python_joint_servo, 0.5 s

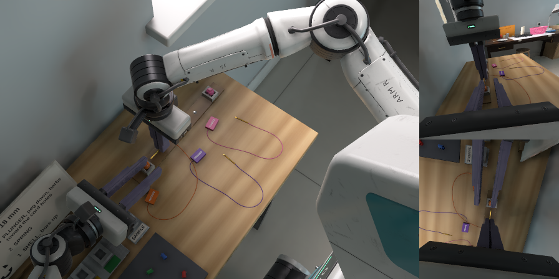R joints 108 17 -117 76 -67 74 -40, 535 -98 33, 0 0 -100, 100 4 0, 2. L joints 82 36 -107 84 -7 35 -101, 514 -35 44, 4 -94 -33, -100 -4 -1, 28. Torso joints 258. Base. Camera 220 162 907, 25 -35 -90, -78 -63 2
right.servo_j([1.885, 0.295, -2.049, 1.326, -1.173, 1.290, -0.705])
right.gripper.move(0.002)
left.servo_j([1.439, 0.626, -1.865, 1.464, -0.128, 0.619, -1.764])
left.gripper.move(0.028)
torso.move(0.258)
base.move(0.000, 0.000, 0.000)

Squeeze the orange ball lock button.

right.servo_j([1.882, 0.281, -2.046, 1.317, -1.171, 1.289, -0.687])
right.gripper.move(0.000)
left.servo_j([1.443, 0.623, -1.876, 1.459, -0.132, 0.620, -1.754])
